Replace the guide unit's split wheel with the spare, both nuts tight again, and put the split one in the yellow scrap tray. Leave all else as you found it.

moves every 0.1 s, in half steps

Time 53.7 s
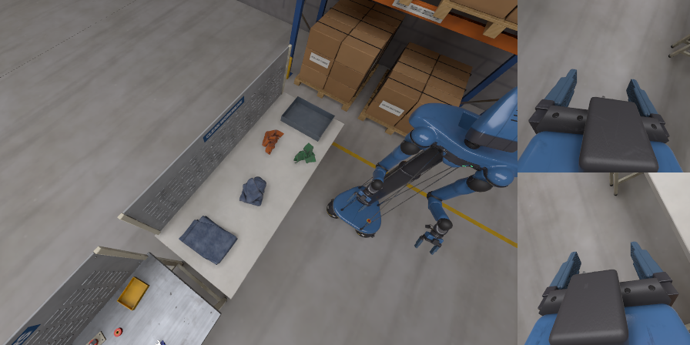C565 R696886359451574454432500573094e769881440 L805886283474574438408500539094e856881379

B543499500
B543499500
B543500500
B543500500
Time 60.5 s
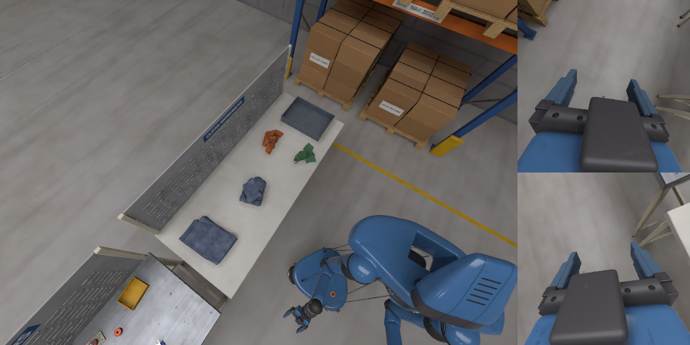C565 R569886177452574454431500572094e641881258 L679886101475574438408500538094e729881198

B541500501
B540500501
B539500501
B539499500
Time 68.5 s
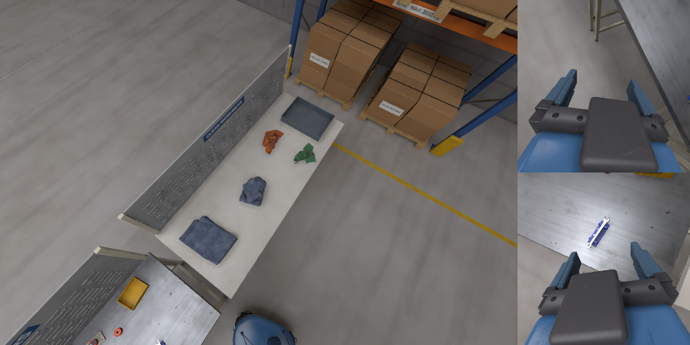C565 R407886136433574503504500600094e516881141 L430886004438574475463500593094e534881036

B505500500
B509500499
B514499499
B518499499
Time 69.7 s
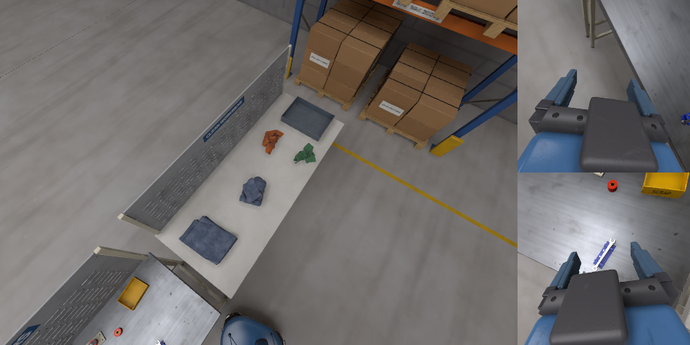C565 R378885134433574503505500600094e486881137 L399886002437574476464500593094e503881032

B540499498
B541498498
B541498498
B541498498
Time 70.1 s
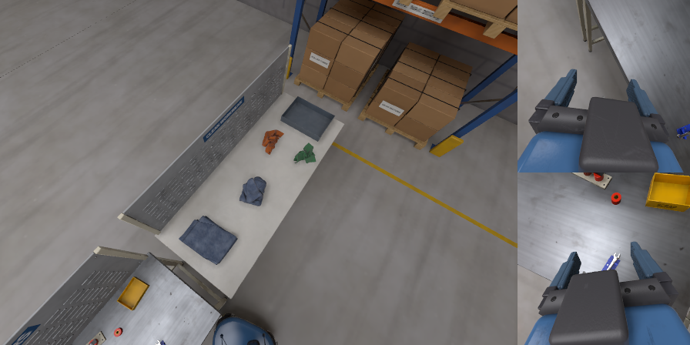C565 R360886133433574504506500600094e469881135 L380886000437574476465500594094e485881030

B541499498
B540498498
B539498497
B538498498
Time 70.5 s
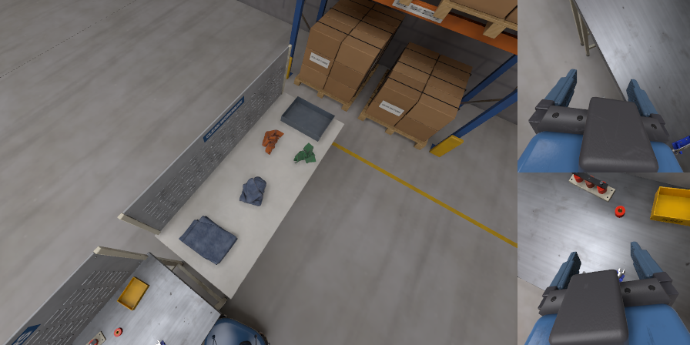C565 R342886132433574504507500600094e451881134 L362886000437574477466500594094e466881028

B536499498
B533499498
B530499498
B527499499
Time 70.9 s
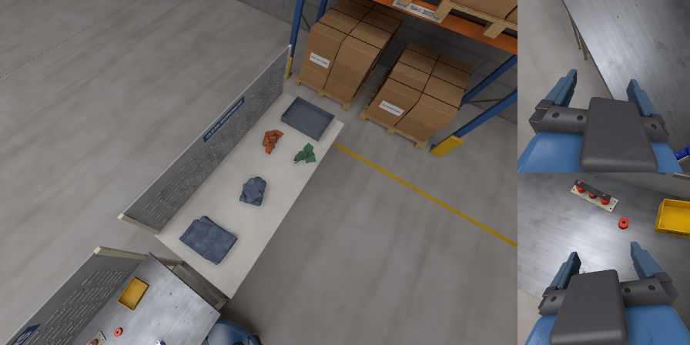C565 R327886131434575505507500600094e436881132 L346886000437574477466500594094e451881027

B524499499
B521499499
B518499499
B514499499
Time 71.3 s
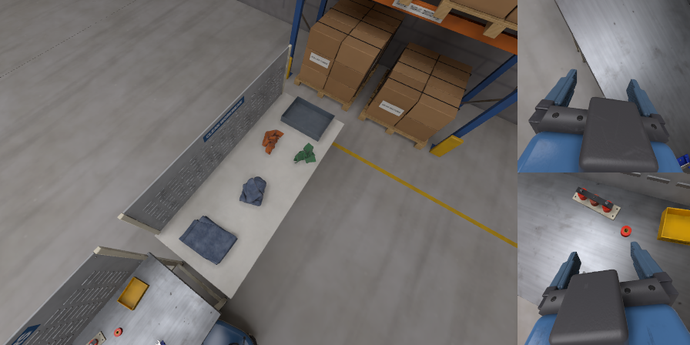C565 R318886130433575505508500600094e427881131 L336886000437574477466500594094e441881026

B510499499
B505500500
hold
hold
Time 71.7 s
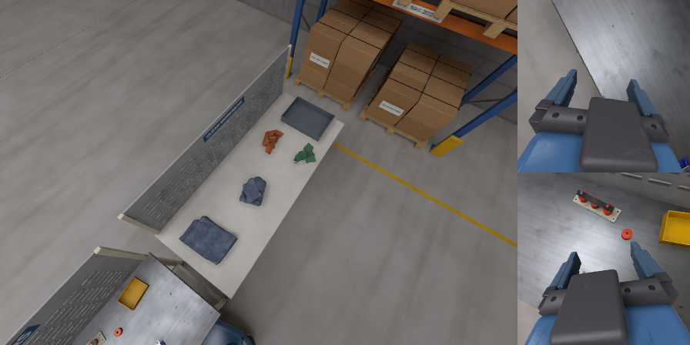C565 R315886130434575505508500600094e424881131 L333886000437574477466500594094e438881026

hold
hold
hold
R478500501490508498496
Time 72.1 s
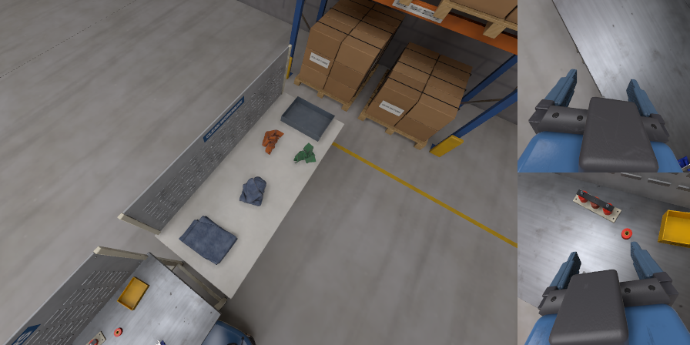C565 R316885130433574505508500600094e424881131 L334885000437574477466500594094e439881026

R458500499478520495500
R434502500462536491500
R414502499448552488500
R404502499439564482500
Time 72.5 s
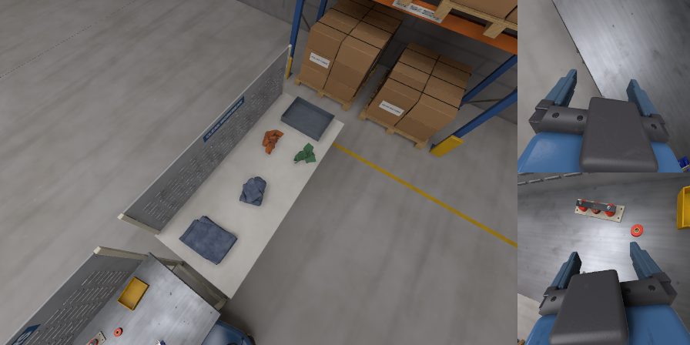C565 R302886130439579500535526590090e405881130 L334885000437574477466500594094e439881026

R402502499435570480500
R406502497435574478500
R410500499439576476500
R412500499443576474500
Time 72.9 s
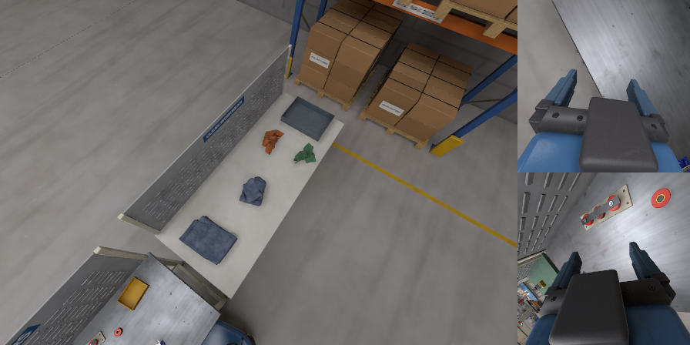C565 R280887129452587491580548537090e379874132 L333886000437574477466500594094e439881026

R412500497445578470500
R408500497449580468500
R406500499453580467500
R414500499461570471500
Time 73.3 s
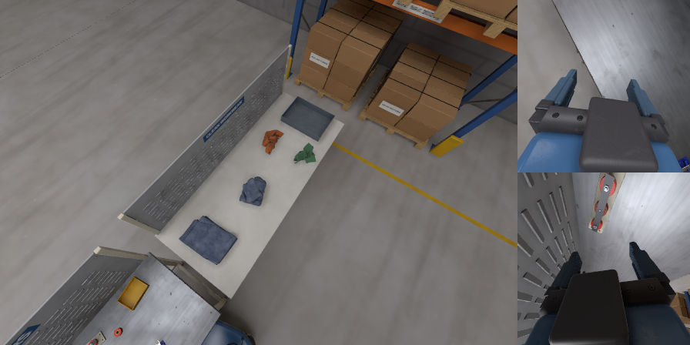C565 R260887129466592480590526466090e355859135 L334886000437574477466500594094e439881026

R422500498469558475500
R436500500475546479500
R452498499484534485500
R470498499492520492500
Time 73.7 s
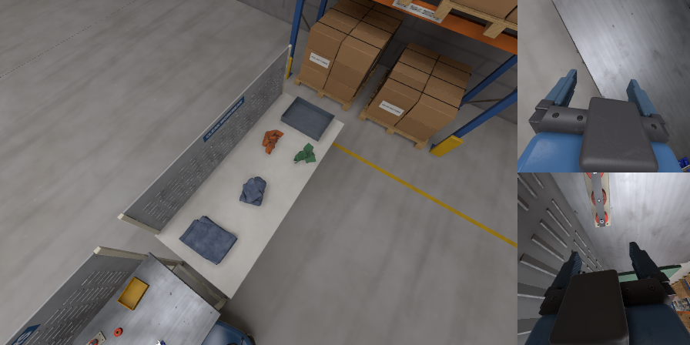C565 R245887129474593473574501433090e339841137 L333886000437574477466500594094e439881026

R488500498498508498500
hold
R500500500
hold
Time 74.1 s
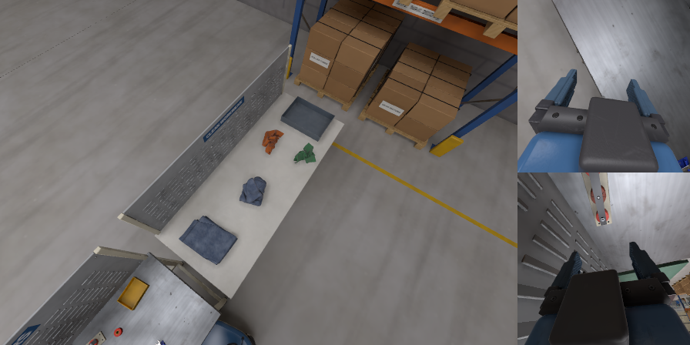C565 R243887128474593473571500430090e338838137 L334886000437574477466500594094e439881026

L504496492500498500500
L507488478502496498500
L513478458506490494500
L520470435510482490500
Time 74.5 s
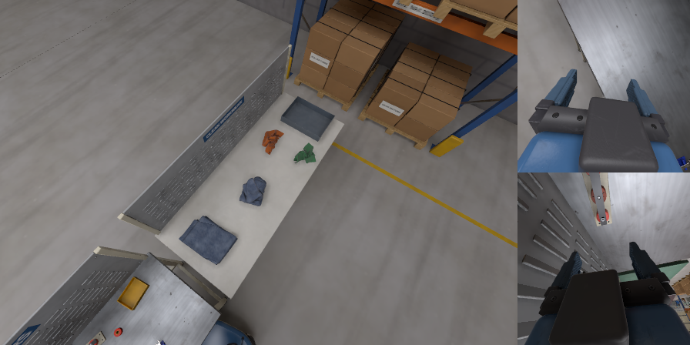C565 R243887129474593473571500430090e338838137 L335883000439576477463499593094e435882025

L526464421512476488500
L527460415512474486500
L527460415510474486500
L528462419508474488500
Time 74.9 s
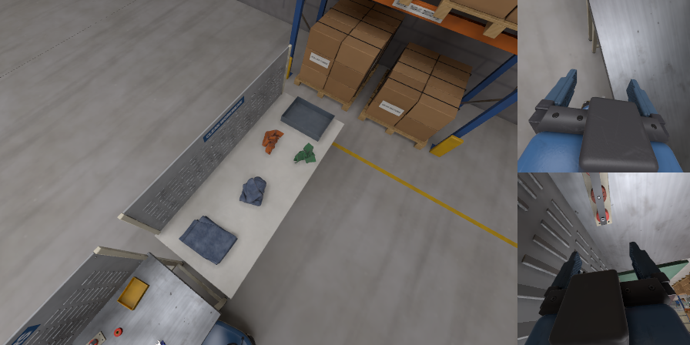C565 R243887129474593473571500430090e338838137 L341875000452583473446495584094e420881018

L524468433506478490500
L517478451502486494500
L509490472500492498500
hold
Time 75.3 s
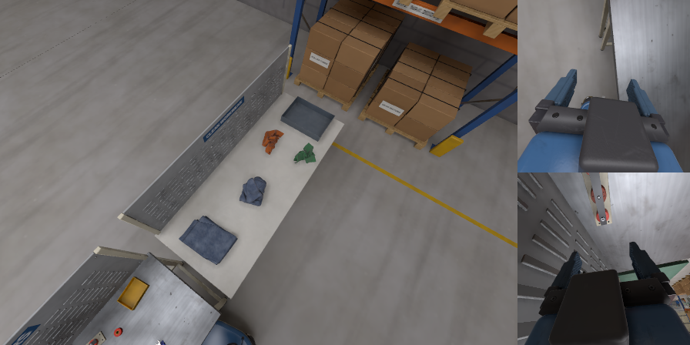C565 R243887128474593473571500430090e338838137 L345870000459586471436496577094e412879011

hold
hold
hold
hold
hold
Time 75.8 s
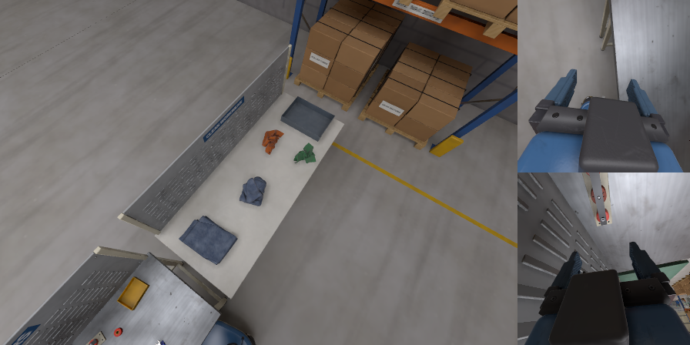C565 R243887129474593473571500430090e338838137 L345870000459586470436496577094e412879011

R500498500 L500502500
Re498504500 L500506500e498506498
L502510500e496512498
R500498500e498516500 L502514500e498516498
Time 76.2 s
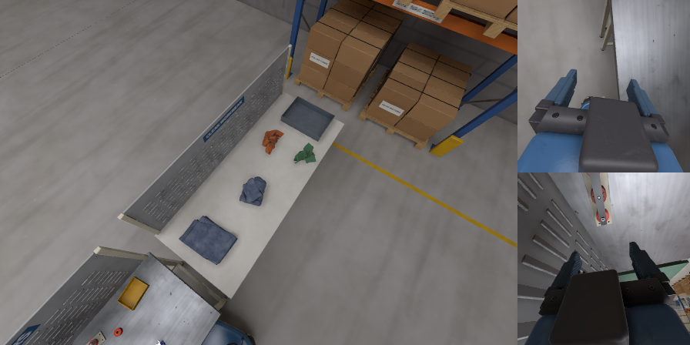C565 R243887129474593473571500430090e338839137 L345872000459586470436496577094e412881011

Re498516500 L500518500e498518498
Re498518500 L500522500e498522498
Re496522500 L500526500e498528498
Re496524500 L500530500e498532498
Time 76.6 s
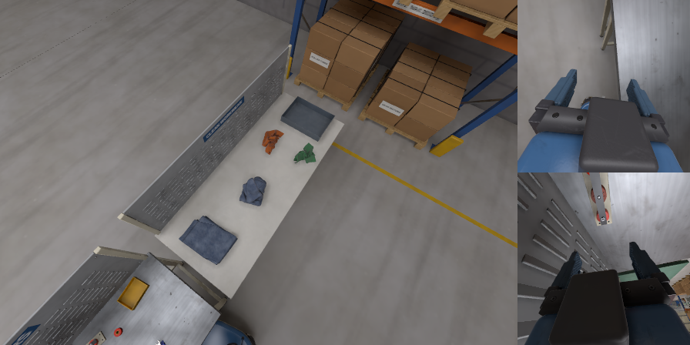C565 R243887128474593473571500430090e337844137 L345877000459586470436496577094e412886011

Re496526500 L500534500e498534500
R502498500e494528500 L500536500e500536500
Re494528500 L500538500e500538500
R500498500e492526500 L502540500e500540500
